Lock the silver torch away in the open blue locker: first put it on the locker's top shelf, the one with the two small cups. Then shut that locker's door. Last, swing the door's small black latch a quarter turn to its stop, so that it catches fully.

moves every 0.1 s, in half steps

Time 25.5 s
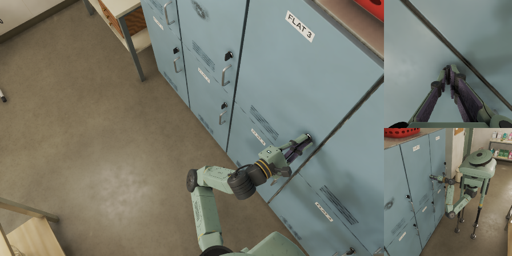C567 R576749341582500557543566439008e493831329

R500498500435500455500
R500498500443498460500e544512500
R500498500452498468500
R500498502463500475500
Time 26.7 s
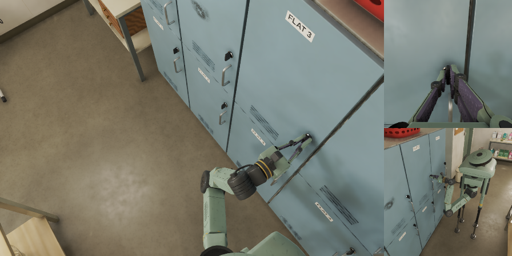C567 R576749341582500557557500418008e505835328

R500500500
hold
R500500500500500500518
hold
hold
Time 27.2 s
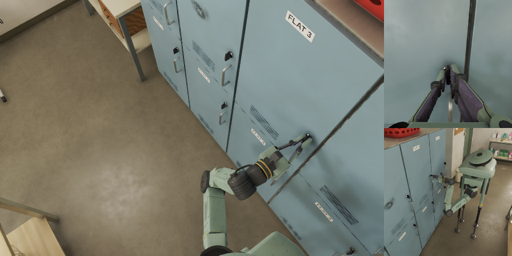C567 R576749341582500557557500418011e505834328

hold
hold
hold
R498500500500500500516
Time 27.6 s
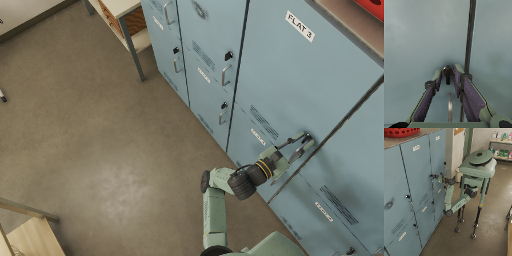C567 R576749341582500557557500418026e505835328

R485496492
R466492486498500502531
R448480483498502504500
R437468486497502506525e469450518
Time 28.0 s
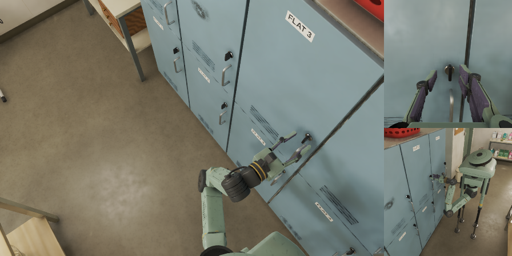C567 R569747338582501557557500418053e501831329

R441468490495502505500
R454474494495502505500
R474484499
hold
